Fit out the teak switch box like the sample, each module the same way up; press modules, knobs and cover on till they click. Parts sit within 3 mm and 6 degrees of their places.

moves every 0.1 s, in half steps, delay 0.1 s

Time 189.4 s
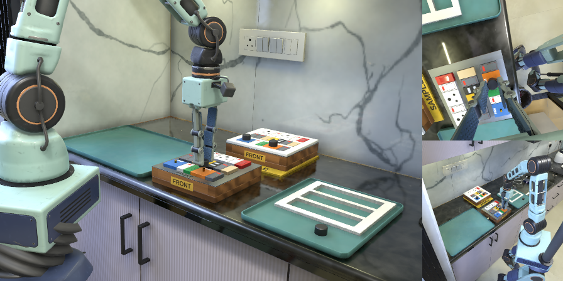C517 R494588499500600500439500421023e433462469

R500516500
R500512500
hold
hold
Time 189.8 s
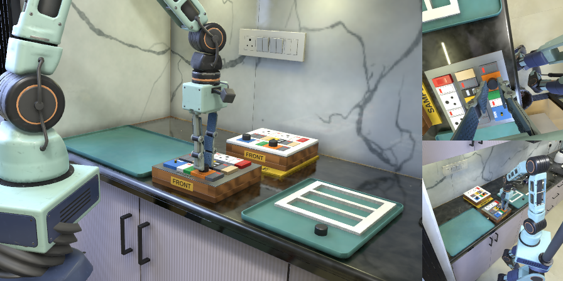C517 R494591499500600500439500421023e435462470

R500514500
R500522500
R500528500
R500532500
R500522500
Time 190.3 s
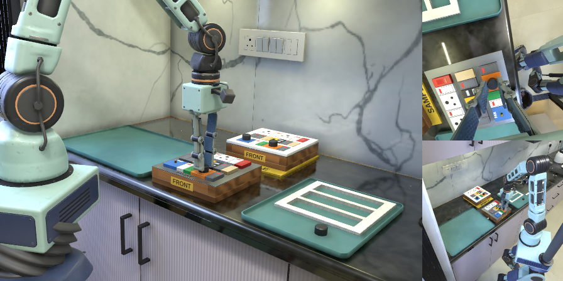C517 R494591499500600500439500421023e435463470

R500514500
R500512500
hold
hold
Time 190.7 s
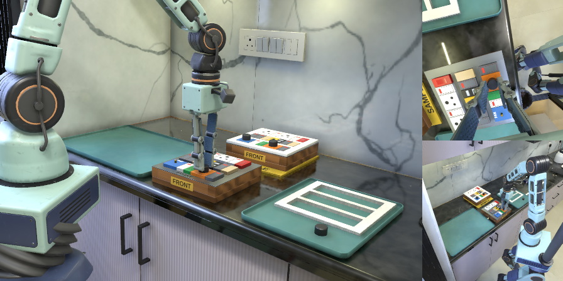C517 R494591499500600500439500421023e435463470

R500504500
R500500500
R500498500
R500496500500500500500
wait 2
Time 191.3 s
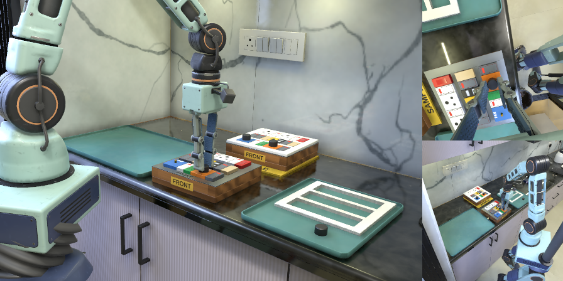C517 R494591499500600500439500421023e435463470

R500496500500500500513
hold
hold
hold
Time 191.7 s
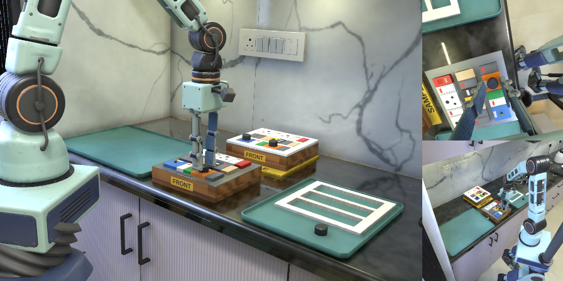C517 R494590499500600500439500421036e435462470

R504486497500504500500
R511458491500510500500
R533448474500526500500
R566460451500546500500
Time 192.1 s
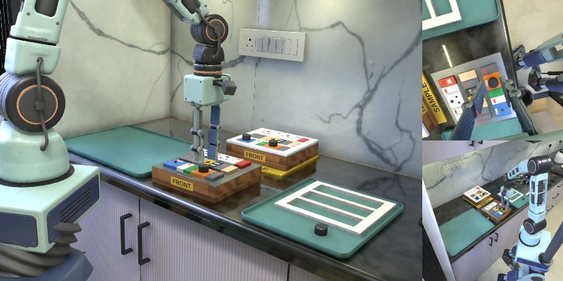C517 R496585497500600500434500425036e433462468

R590482434500562500500
R601496426500574500500
R605500422500584500500
R604500420500588500500
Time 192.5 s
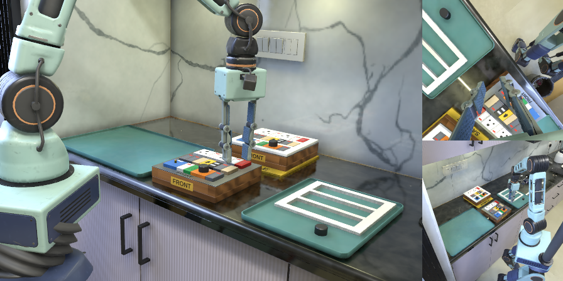C517 R516581483500600500406500466036e440464469

R601500424500588500500e572538523
R601500424500586498500
R601502426498580498500
R592500432500568498500
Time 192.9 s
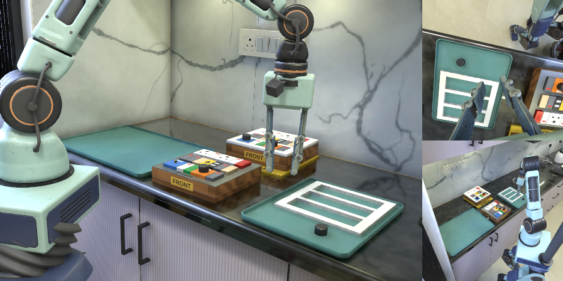C517 R538581466499600500405499530036e457472473

R583500439500556498500
R570500449500542498500
R548502466500526498500
R522500483
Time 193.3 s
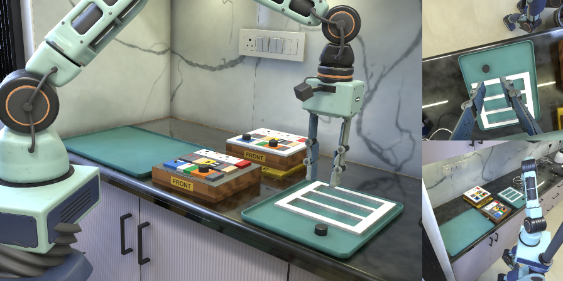C517 R555581453499600500423499564036e472483472

hold
hold
hold
R490532487
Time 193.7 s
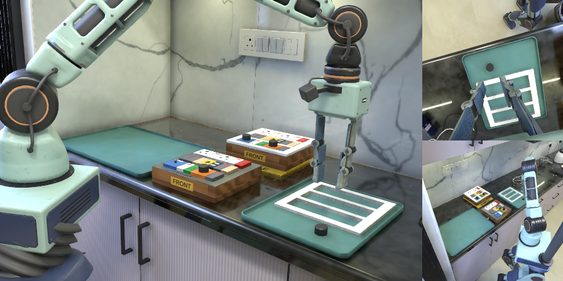C517 R556581452500600500424500565036e474485471

R483562476498500500500
R487576477
R492570487
R497558494
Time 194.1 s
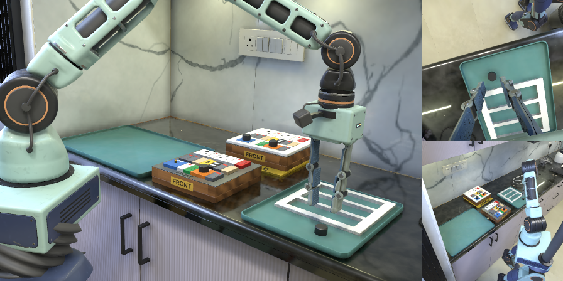C517 R553594448500600499424500565036e476486470

R500542498
R500528500
R500520500
R500510500
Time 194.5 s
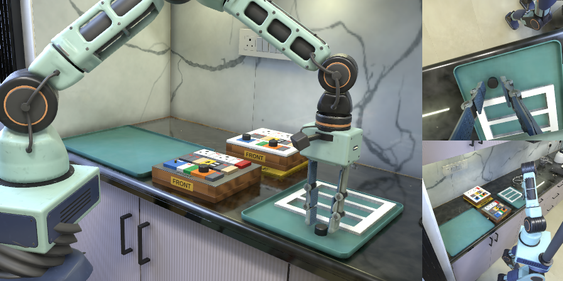C517 R553602448500600499424500565036e479490470

hold
hold
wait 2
R500500500500500500480
hold
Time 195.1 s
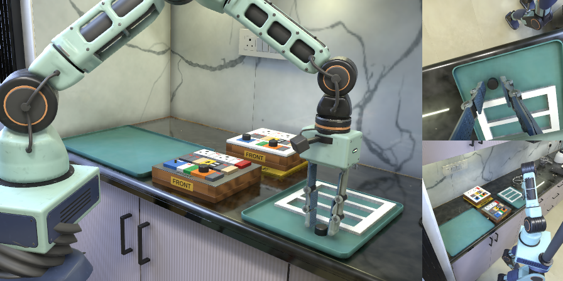C517 R553603448500600499424500565036e479490470

hold
hold
hold
hold
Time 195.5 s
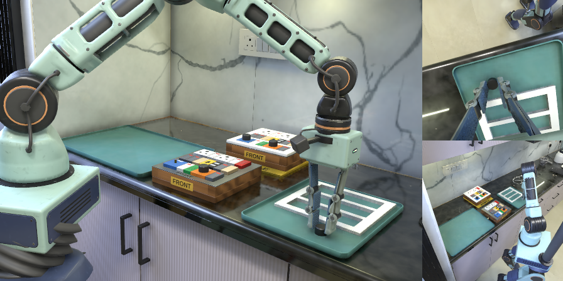C517 R553603448500600499424500565023e479490470

R498484502500498500490
R498454502500496500500
R492428515500488500500
R479420537500474502500
